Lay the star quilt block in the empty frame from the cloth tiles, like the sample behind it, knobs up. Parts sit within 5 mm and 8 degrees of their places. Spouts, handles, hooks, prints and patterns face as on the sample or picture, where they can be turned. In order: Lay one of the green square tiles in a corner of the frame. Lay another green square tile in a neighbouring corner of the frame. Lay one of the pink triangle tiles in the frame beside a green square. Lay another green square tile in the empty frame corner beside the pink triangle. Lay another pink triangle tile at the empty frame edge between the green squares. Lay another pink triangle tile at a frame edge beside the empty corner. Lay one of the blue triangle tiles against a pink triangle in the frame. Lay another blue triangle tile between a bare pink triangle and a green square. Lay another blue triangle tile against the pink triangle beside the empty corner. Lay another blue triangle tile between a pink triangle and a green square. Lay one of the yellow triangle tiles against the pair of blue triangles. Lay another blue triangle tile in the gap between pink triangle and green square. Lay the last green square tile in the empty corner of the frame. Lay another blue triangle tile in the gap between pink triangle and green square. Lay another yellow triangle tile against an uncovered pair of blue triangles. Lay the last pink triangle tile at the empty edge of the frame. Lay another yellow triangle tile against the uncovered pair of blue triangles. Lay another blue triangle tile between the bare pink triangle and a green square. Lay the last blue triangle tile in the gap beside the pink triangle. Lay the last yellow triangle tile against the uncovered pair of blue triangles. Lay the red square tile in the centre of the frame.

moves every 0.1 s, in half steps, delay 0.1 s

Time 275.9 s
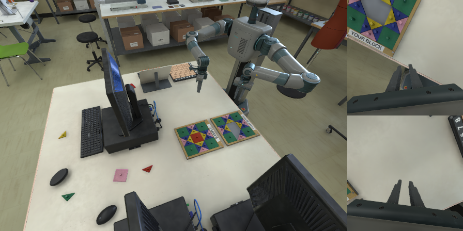C550 R550719507501600499533501594026e535648591 L623719483501600500417500556026e700650447

hold
hold
hold
hold
R484476526 L488496536500516500500
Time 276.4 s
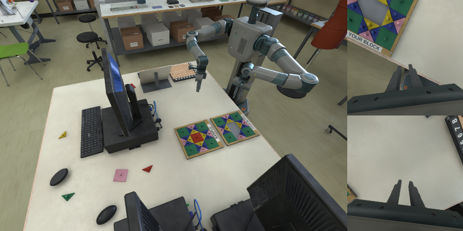C550 R549719507501600499534500594026e535648592 L623719483501600501417500556026e699650447

R465458547 L473498567500532500500
R446440565 L458500600500544500500
R440436574 L450498616498548499500
R439436577 L449498624500548500500
R437440581 L448498626500548500500e344510512
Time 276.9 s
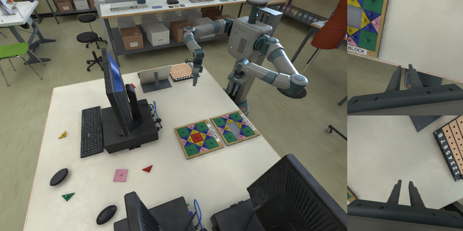C550 R539708519500600499534501594026e527642604 L614719501501600500436501577026e678653446

R436446585 L448498626500548500500
R433450586 L448498626500548500500
R431458587 L448498626500548500500
R430466589 L450498627502548501500
R428474590 L448498626502548501500
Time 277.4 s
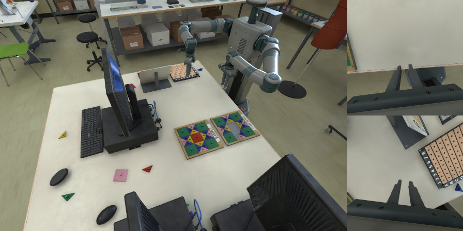C550 R525699537500600499534501594026e519637622 L603719527501600499467501594026e643655454

R428482590 L448498626502548501500
R431490585 L448498626500548500500
R439494575 L448498626500548500500
R459498553 L448498626501548503500
L448498626501548503500e386496604
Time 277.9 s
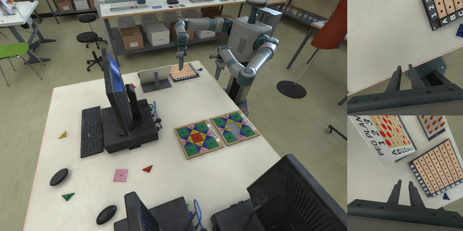C550 R511697553501600499534501594026e515637638 L592719554501600499502501600026e612656473

R496498509 L451500625502548501500
L449500624502548501500
L451498625502548501500
L448498626501548503500
L449502624501548503500
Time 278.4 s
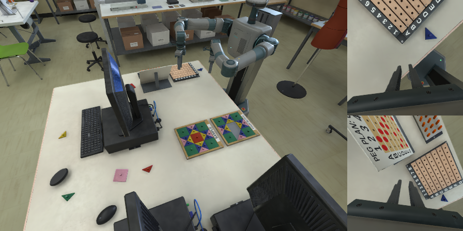C550 R510697554501600499534501594026e515637639 L581719580501600499536501593026e591655497

L449510624502548501500
L451526618502548501500
L455540613502548501500
L461550598501548503500
L467548582501546503500
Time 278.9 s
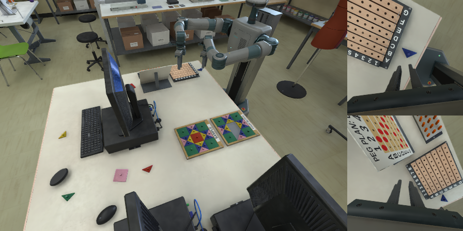C550 R510697554501600499534501594026e515637639 L570725605501600499566500575026e581658521

L478534552501532503500
hold
hold
hold
hold
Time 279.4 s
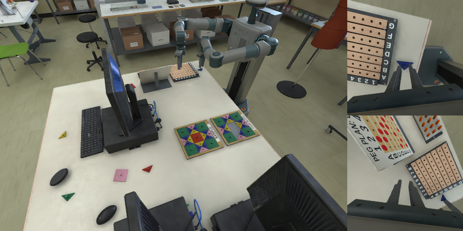C550 R510697554501600499534501594026e515637639 L567730611500600499576500565026e579660528

hold
hold
hold
R503498497 L503498497
hold
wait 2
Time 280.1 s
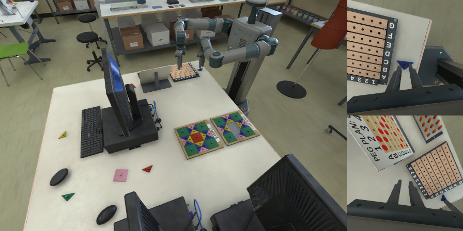C550 R510697554501600499534501594026e515637639 L567730611500600500576500565026e579660527

hold
L502516501
L500532500502502501500
L500538500
L500532500
hold
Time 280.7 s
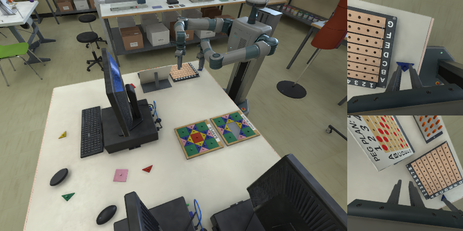C550 R510697554501600499534501594026e515637639 L567735611500600500577500564026e580664527

L503508499
hold
hold
hold
L502498501500500500481
hold
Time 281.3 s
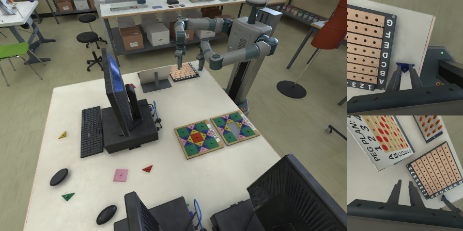C550 R510697554501600499534501594026e515637639 L567736611500600500577500564025e580665527

hold
hold
L503498499500500500496
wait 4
L503474497500498500500
L504450491500496500500
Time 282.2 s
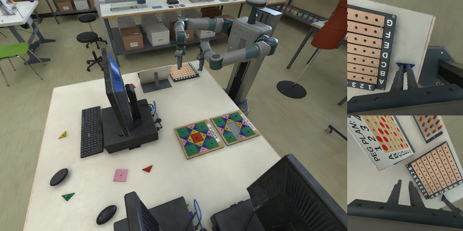C550 R510697554501600499534501594026e515637639 L567736611500600500577500564011e580664527

L510426463500488500500
L516420429500482500500
L524432398500476500500
L529452378500474500500
L530472368498474499500
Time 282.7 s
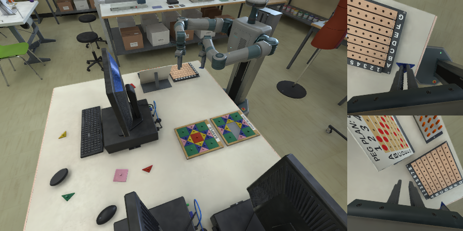C550 R510697554501600499534501594026e515637639 L570722596499600501568500574011e584657512

L532484365498474499500
L532492365498474499500e573492376
L530496364498474499500e581490375
L530498364498474499500
L531500362501474498500
